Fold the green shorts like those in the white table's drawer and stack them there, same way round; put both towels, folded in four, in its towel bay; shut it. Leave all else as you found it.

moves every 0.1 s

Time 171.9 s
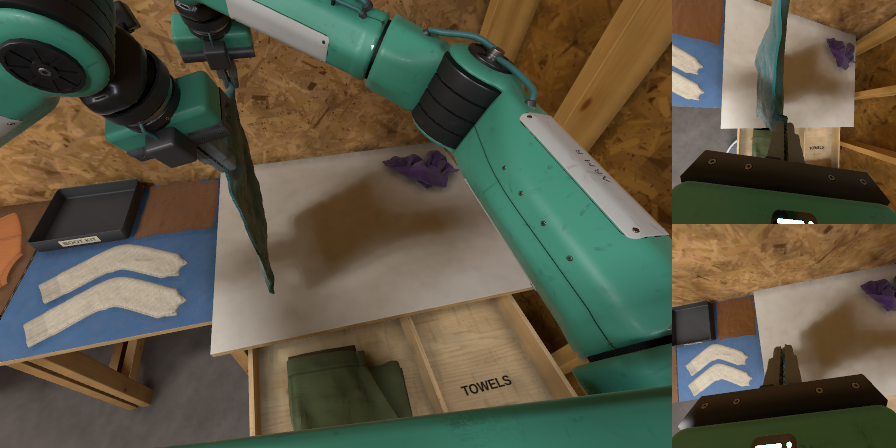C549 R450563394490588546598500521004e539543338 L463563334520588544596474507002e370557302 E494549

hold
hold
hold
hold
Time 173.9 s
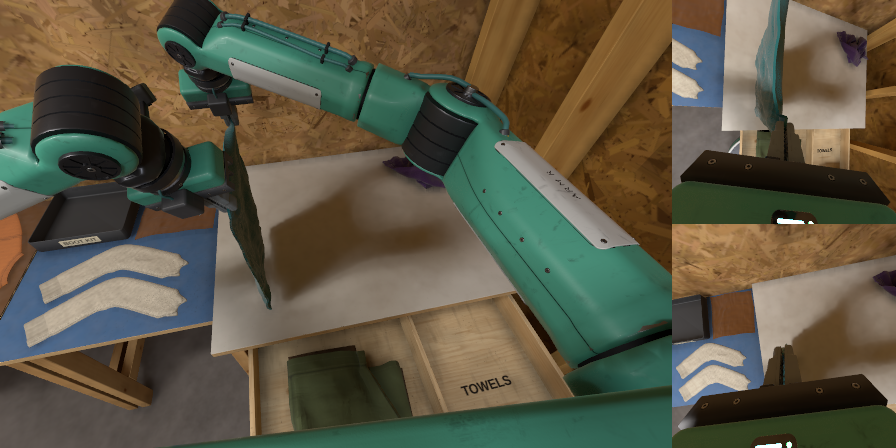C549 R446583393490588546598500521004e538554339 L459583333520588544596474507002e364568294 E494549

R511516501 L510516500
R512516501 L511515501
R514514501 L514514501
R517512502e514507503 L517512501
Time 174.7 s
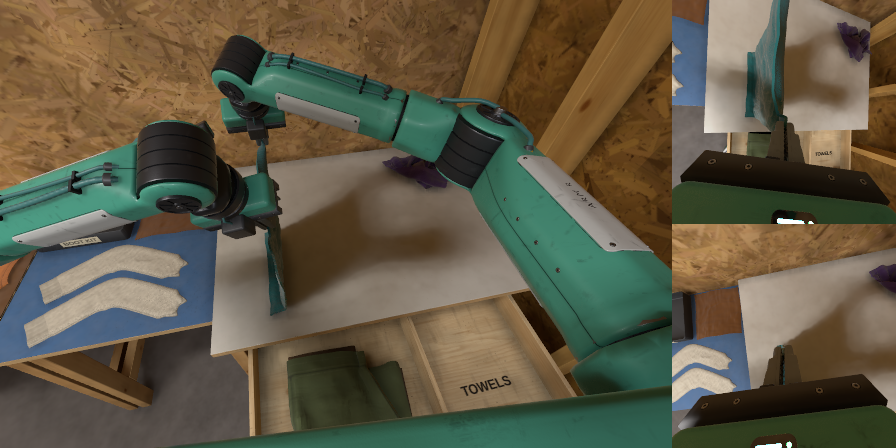C549 R459596396490588546598500521004e551562341 L472596336520588544596474507002e373576302 E494549

R518513502 L518513502
R518513502 L518513502
R518514502 L518514502
R518515503 L518514502
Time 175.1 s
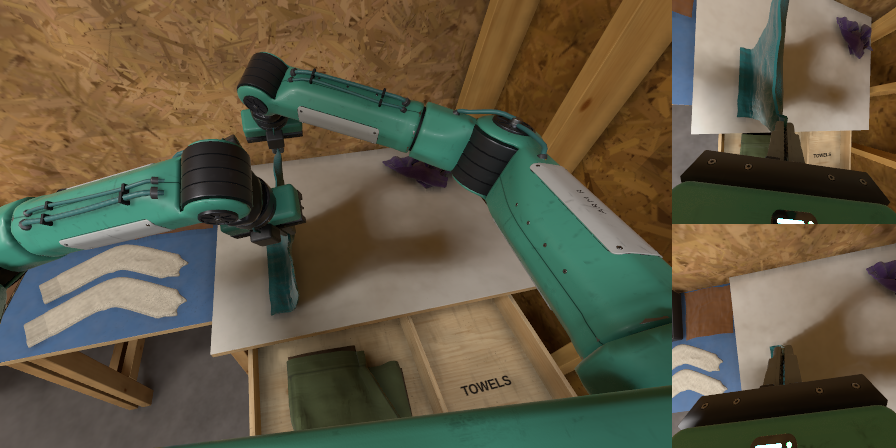C549 R467602397490588546598500521004e559566341 L480602338520588544596474507002e380580306 E494549

R518514503 L518514502
R518514502 L518514503
R518515502 L518514502
R518514502 L518515502
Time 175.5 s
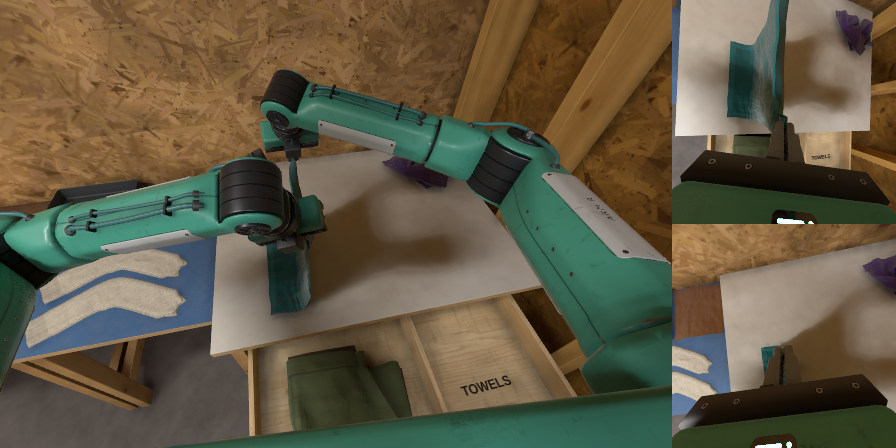C549 R474609399490588546598500521004e566570340 L488609339520588544596475507002e387585309 E494549

R518514502 L517515502e512508505
R517514502 L517514502e513505506
R517515502 L517513503
R518515502e513505498 L518514502
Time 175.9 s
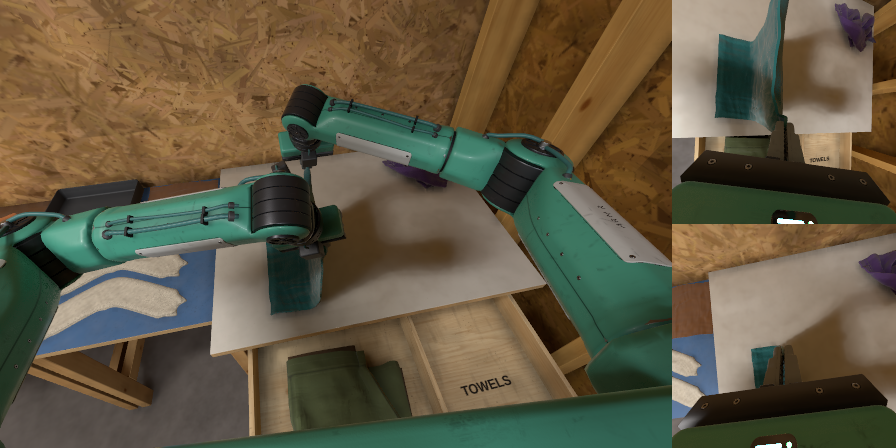C549 R482616401490588546598500521004e572574339 L495616341520588544596475507002e393588312 E494549

R517514502 L518514502
R517513503 L517515502
R517515502 L517515502
R518515502 L517514503
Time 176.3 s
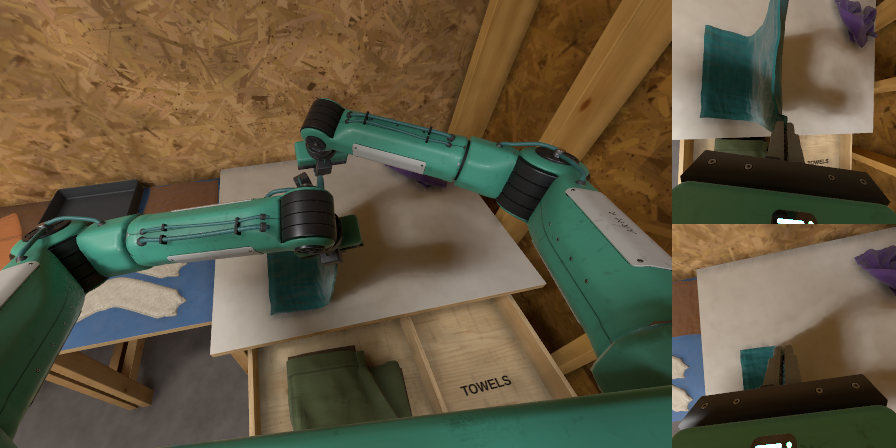C549 R489623402490588546598500521004e579577338 L503623343520588544596475507002e400592314 E494549

R517514502 L517514502
R517514503 L517514502
R516515502 L516514502
R517514502 L516514502
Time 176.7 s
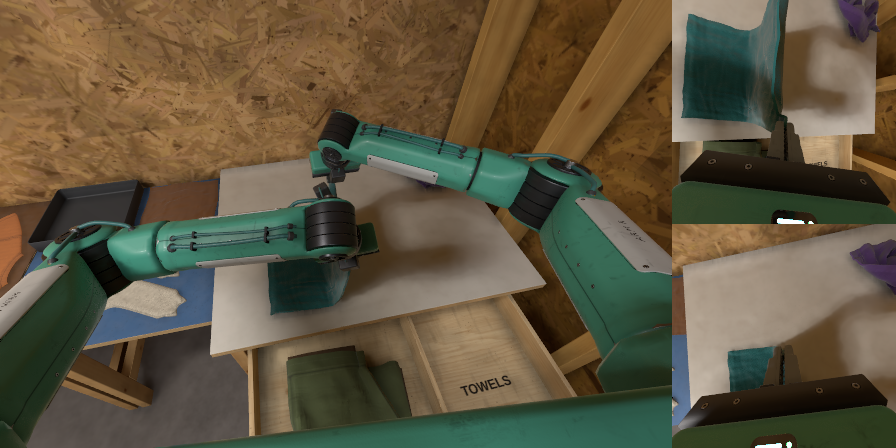C549 R497630404490588546598500521004e585581336 L510630344520588544597475507002e407596315 E494549

R517513502 L517514502
R517514502 L517514502e515506502
R516515502 L516515502e514506501
R515513502 L515513502e513507500
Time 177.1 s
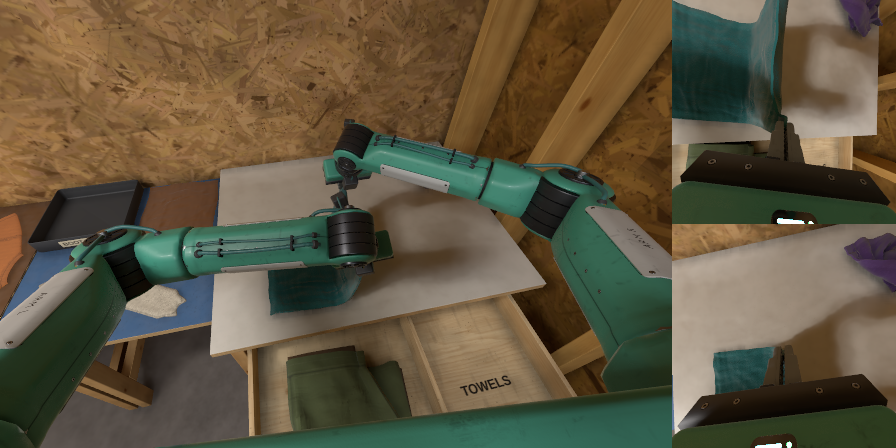C549 R504637406490588546598500521004e590584333 L517637346520588544597475507002e414599315 E494549

R509507501 L509507501e508504500
L502502499e502501500
R499499499 Le499499500
hold
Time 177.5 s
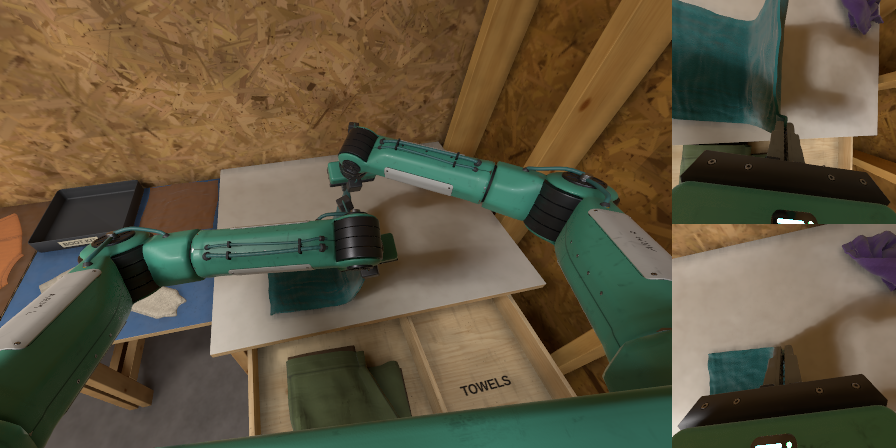C549 R506639406490588546598500521004e592585333 L519639346520588544596475507002e416601316 E494549

hold
hold
R499498499 L499499500
R498498499
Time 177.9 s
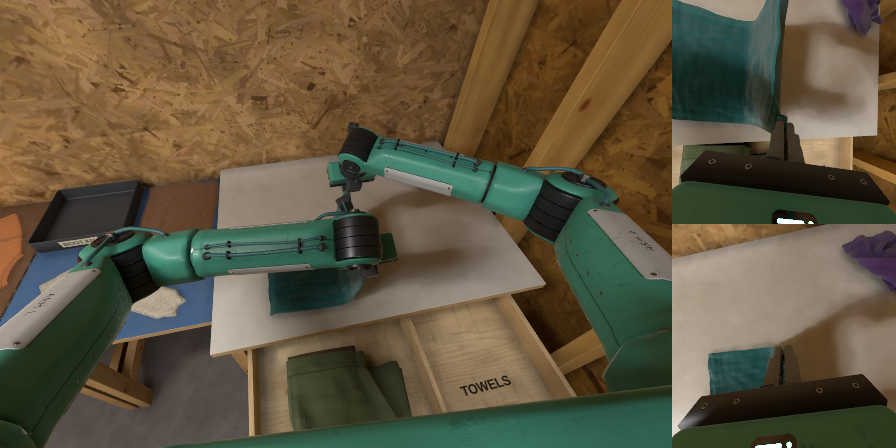C549 R505638406490588546598500521004e591585333 L519639346520588544597475507002e416600315 E494549

hold
R498499499
L499499499
hold
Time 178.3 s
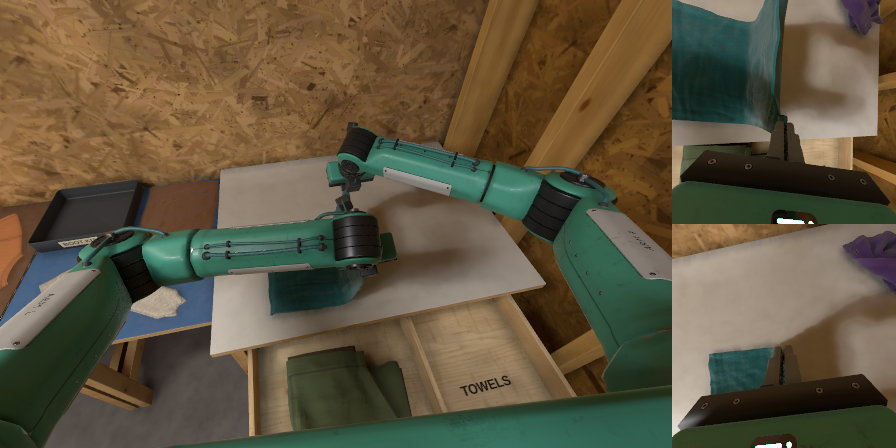C549 R505638406490588546598500521004e591585333 L519639346520588544596475507002e416600315 E494549

hold
hold
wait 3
R493498498 L492499497500500498500
R485498496 L485499496500500497500
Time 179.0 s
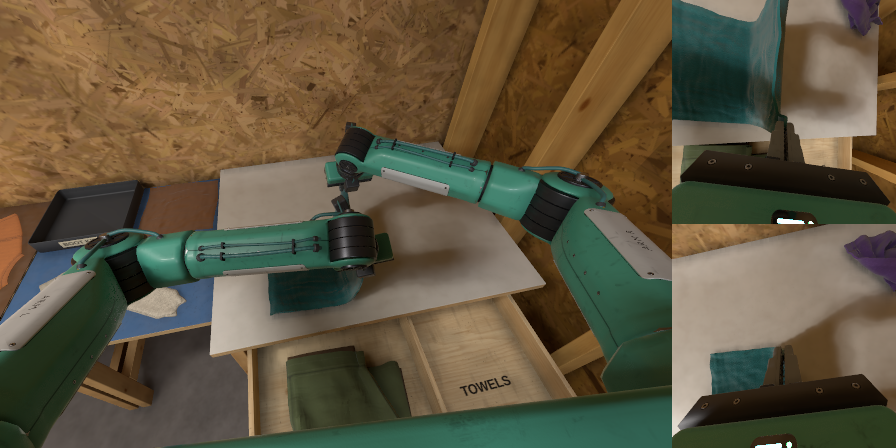C549 R503638406490588546598501521004e590585333 L516639346521587544596473507002e414601315 E494549

R481498495500500499500 L482499496500501497500
R482499496e484498505 L481499496500501498500
R483499496 L482499496499501498500
R484500496 L484499496499501498500
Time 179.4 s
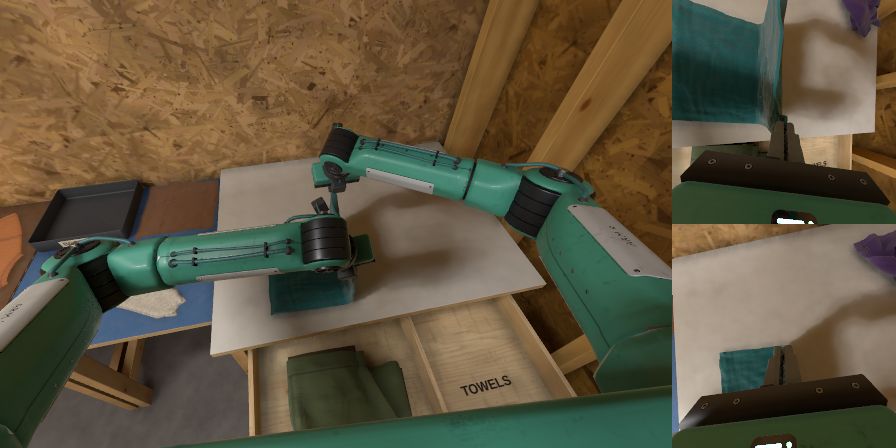C549 R496638404491588546598500521004e584584335 L509638345526587543595469506002e405602311 E494549

R483502495 L483501495500501497500e478499491
R482503495501500499500 L481504495500501497500e475499489
R480504495 L480505495500501497500
R480504495 L481505495499501497500
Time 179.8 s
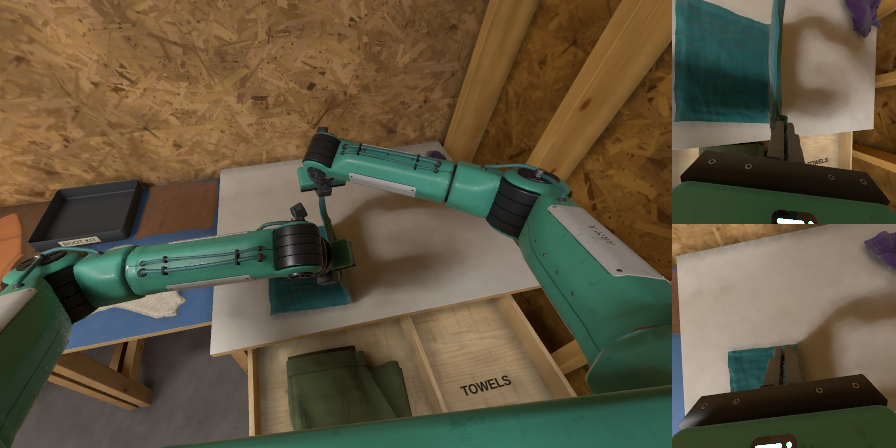C549 R487640403492588546598499521004e577585336 L501640343530585542594465504002e394602306 E494549

R481505495 L481505495499501497500
R481505495 L481505496500501497500
R481504495 L481505495500501496500
R481504495500500499500 L481505495500501496500
